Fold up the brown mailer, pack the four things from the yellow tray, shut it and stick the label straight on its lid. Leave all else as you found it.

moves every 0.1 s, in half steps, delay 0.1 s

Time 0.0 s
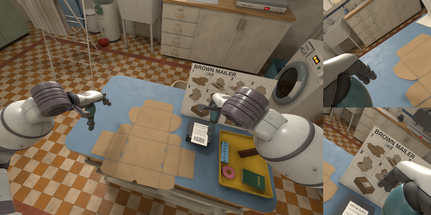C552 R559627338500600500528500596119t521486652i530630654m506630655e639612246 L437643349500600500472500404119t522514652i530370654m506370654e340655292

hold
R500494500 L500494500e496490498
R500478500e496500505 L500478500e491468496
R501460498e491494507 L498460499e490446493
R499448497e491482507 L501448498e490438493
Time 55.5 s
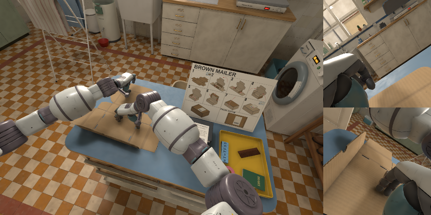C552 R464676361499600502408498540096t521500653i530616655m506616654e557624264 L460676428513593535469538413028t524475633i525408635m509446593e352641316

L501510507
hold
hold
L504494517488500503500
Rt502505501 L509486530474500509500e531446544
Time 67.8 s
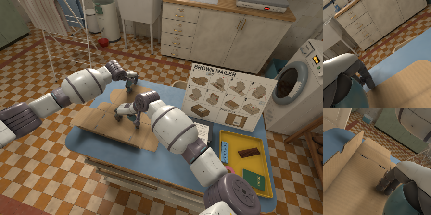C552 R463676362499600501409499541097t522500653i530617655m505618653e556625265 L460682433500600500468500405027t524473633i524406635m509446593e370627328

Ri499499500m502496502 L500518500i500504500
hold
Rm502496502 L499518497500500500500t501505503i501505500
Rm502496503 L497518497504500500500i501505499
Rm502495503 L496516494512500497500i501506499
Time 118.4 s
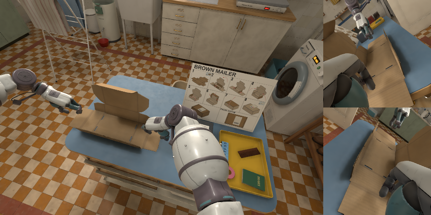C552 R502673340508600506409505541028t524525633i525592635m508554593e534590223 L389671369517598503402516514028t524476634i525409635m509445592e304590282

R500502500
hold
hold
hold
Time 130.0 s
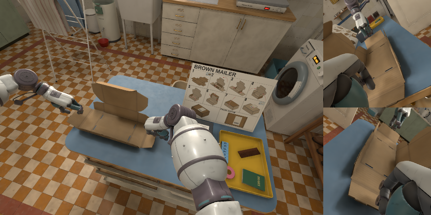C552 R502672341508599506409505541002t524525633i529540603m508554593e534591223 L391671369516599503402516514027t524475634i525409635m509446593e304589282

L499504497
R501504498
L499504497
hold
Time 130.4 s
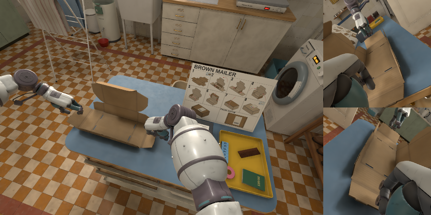C552 R502672340508599506409505541002t524525633i529540603m508554593e534591223 L390671368516599503402516514027t524475634i525409635m509446593e304590282

hold
R497478497498512506500t500511500i500528527 L501478498496490498500
R495456496496526509500t500508499i498539529e529482478 L499458497490476498500
R495452496495546517500t500502500i496541523e537482466 L498454495485458495500
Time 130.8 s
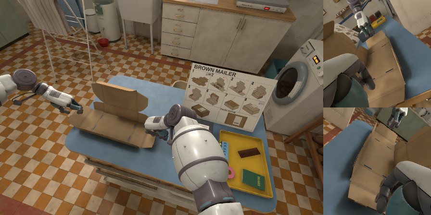C552 R501669340506600504411504546003t524530633i531554621m508554593e535590222 L391668368517599502402516509027t524475634i525409635m509446593e302589282

R491470492492560523500t500493500i495528508e534494456 L500470489477444492500
R490484489491566526500t500490504i496518506e535502450 L498484488474436491500
R489482491493568527500t497489509i496511508e535498450 L499482493474434491500e442472477
R490482493493568527500t496490514i497509512e534492452 L499482493475436491500e447464481
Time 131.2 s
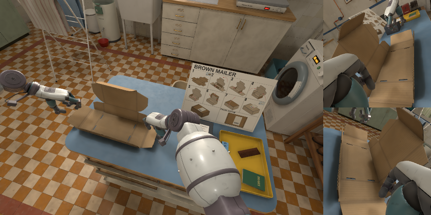C552 R499662339491600499438495578029t524524636i524592637m508554593e542588214 L390662366521597493407518467027t524475634i525409635m509446593e291585278

R491482492493566527500t498491514i498507515e531492454 L500482491476438490500e454456486
R490484489493560525500t502490510i499510511e521508457 L498486488478444490500e463448495
R491486492493552521500t503491505i500507505e508530456 L500486491482450492500
R491488492494548519500t501491502i500511501e498542460 L501486494483454495500
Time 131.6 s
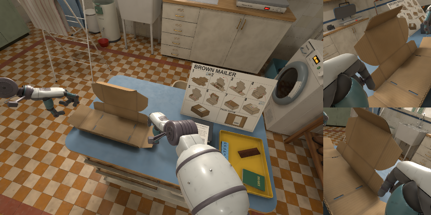C552 R496658337473596502479493598049t522511652i521606654m508554593e548587205 L391658364531594488430514430027t524475634i525409635m509446593e282576276

R494492493495546517500t502491501i500510500e500536465 L499492493483456495500e484470497
R494488493495546517500t502493500i500507500 L501488494483458495500e483494488
R492490492495544515500t498496500 L498492490483460495500e485510485
R491490492495540515500 L499490493485462495500
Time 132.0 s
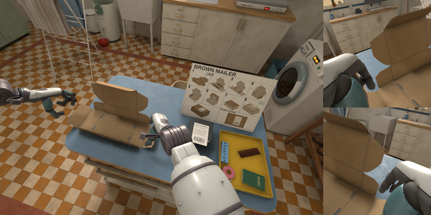C552 R494656336462592508513497599064t525501653i521616655m508554593e548593198 L391656362538591486456505411027t524475634i525409635m509446593e278569275

R493492495495530511500 L499492497490472498500
L500498500496486500500
L500502500498496499500
L500502500
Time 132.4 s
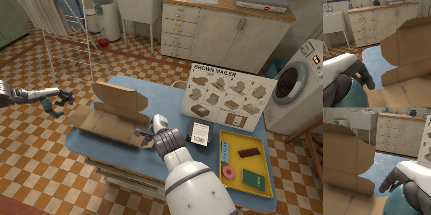C552 R493654335458590513529500596065t522500653i521616655m508554593e548596194 L391654362542590487471500404027t524475634i525409635m509446593e276570273

hold
hold
hold
R500500500 L499498502
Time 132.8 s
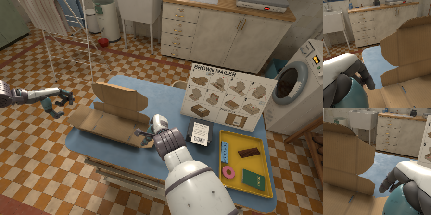C552 R493654335458590513529500596065t522500653i521616655m508554593e548596195 L391654362542590487471500404027t524475634i525409635m509446593e276571273

hold
hold
hold
Li500499500
Lt500505505i499490503m499498505
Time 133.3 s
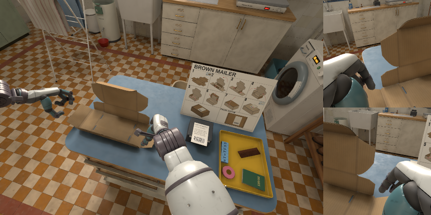C552 R493654335458590513529500596065t522500653i521616655m508554593e548596195 L391654362542590487471500404027t524475634i525409635m509446593e276570273

Lt500523515i500470506m498485526
Lt499544513i503451502m497445546
Lt497557495i505453495m498412534
Lt497545482i505469491m499420510
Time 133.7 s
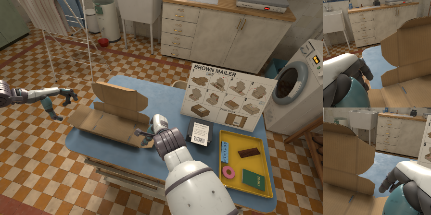C552 R493654335458590513529500596065t522500653i521616655m508554593e548596195 L391654362542590487471500404100t523509649i525367641m506411635e276570273

Lt495524483i503481491m500454493
Lt500507492i502490495m500480493
Lt501502497m500489496
R497498501501498498500 L500502500m500494497
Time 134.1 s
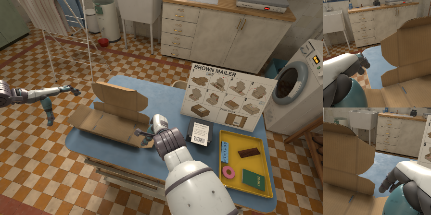C552 R493654335458590513529500596065t522500653i521616655m508554593e548596195 L391654362542590487471500404119t520544632i530341631m505346634e276570273

R490496502507486490500 L501506503499502497500
R479494504511470479500 L503512508496504494500
R471494507516456468500 L503516512495506491500
R466492509519448462500 L504516515496506489500
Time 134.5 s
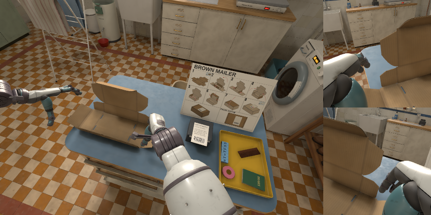C552 R491653335466593512515493599065t522500653i521616655m508554593e548595196 L391655363544588485469499405119t521545630i530340630m505340632e277571274

R464494508520446459500 L504516515496506489500
R465492506520446459500 L504516515496506489500e517516507
R463492506520444459500 L506516516496506489500e518522508
R463494506519444460500e504464532 L506516516494506489500e518530503
